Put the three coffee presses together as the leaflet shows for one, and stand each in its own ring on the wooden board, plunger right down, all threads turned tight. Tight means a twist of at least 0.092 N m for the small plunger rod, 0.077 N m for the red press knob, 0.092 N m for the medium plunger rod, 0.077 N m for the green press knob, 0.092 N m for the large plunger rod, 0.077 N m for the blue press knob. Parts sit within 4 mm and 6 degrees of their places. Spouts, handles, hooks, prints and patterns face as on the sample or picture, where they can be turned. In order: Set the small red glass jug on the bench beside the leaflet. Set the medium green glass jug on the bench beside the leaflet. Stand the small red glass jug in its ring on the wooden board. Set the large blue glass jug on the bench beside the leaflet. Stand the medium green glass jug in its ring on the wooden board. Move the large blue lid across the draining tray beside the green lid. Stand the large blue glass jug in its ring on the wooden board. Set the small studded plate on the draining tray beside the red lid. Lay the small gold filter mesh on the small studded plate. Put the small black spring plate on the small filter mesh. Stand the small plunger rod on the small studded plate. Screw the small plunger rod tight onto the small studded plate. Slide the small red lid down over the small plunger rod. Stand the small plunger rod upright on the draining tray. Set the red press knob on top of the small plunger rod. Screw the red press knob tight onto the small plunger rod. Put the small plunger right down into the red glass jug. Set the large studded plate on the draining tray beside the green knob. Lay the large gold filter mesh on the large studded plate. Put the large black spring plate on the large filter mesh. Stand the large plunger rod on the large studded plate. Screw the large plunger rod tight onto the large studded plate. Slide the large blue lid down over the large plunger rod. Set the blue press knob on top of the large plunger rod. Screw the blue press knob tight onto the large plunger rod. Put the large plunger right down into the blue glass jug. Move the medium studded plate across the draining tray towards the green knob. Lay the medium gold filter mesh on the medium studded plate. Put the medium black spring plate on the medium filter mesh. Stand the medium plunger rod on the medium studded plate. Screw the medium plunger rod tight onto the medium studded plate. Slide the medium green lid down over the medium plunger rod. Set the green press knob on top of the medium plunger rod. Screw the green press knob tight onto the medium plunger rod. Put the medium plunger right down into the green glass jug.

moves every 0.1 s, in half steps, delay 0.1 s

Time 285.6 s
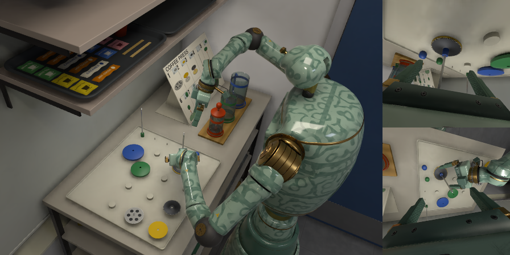C543 R516732511475594477501477403110e573677579 L503780501491571570401500486110e528749393

R524480517510424535500 L474390513500492500500
R522480515513430536500 L474390513500492500500
R519486511509448528500 L474390513497492500500
R511490507506466518500 L471398512497492500500
R505494503505482509500 L464428513499492498500
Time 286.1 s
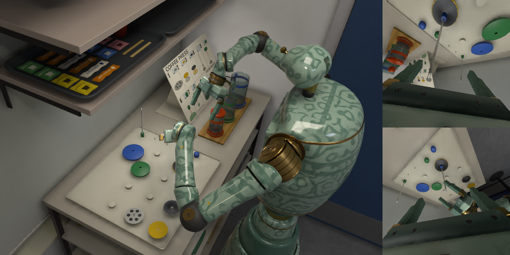C543 R522727515465588467564496423110e583686591 L496751504485572567402500479110e515738400

R503498500 L454466516499492498500
R502500499500500500500 L442516520500492500500
L435556524498492501500
L429576523498492501500
L429582523498492501500
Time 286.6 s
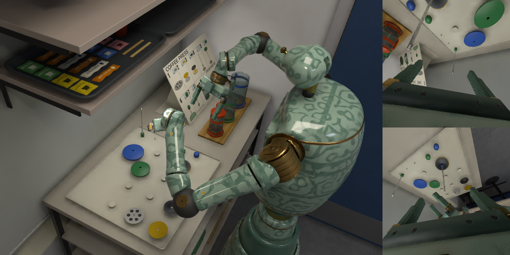C543 R522727515464587466570500428110e584687592 L483747509481574565404500472110e511734408

L427586524498492501500e516532543
L427588524497492500500e513528549
L426588523497490500500
L426586523498490501500
L430580522500492503500
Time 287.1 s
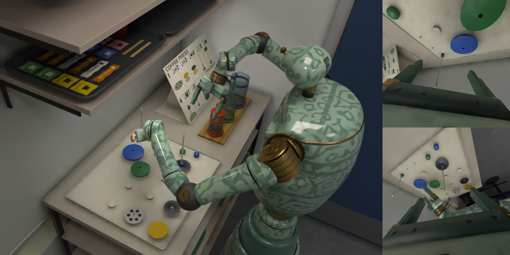C543 R522727515464587466570500428110e584687592 L464769515478575562406501465110e513740420

L436576519498492501500
L451558516498492501500
L467540510
L484520502
hold
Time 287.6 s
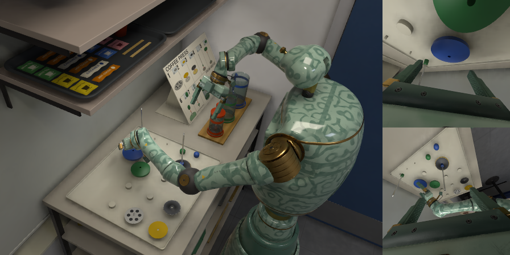C543 R522727516464587466570500428110e584687592 L449786520474576560408501460110e514739435

hold
hold
hold
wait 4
L500506500
L503514500
